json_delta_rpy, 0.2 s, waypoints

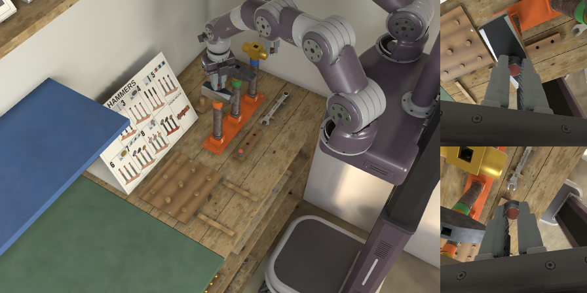R 449 -181 328, -2 -4 -100, -81 -58 3, 15. L 528 35 300, 1 0 -100, -57 -82 0, 15. Base. Camera -85 1026 1452, 32 -53 -79, -85 -53 1

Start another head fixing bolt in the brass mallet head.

{"right": {"position": {"x": 65.6, "y": -29.9, "z": 10.0}, "rotation": {"roll": 1.8, "pitch": -0.6, "yaw": 30.3}, "grip": 0.12}, "left": {"position": {"x": -0.8, "y": 0.7, "z": -4.4}, "rotation": {"roll": 0.1, "pitch": 0.3, "yaw": -0.8}, "grip": 0.13}, "base": {"forward": 0.3, "left": -0.5, "turn_left": 0.0}}
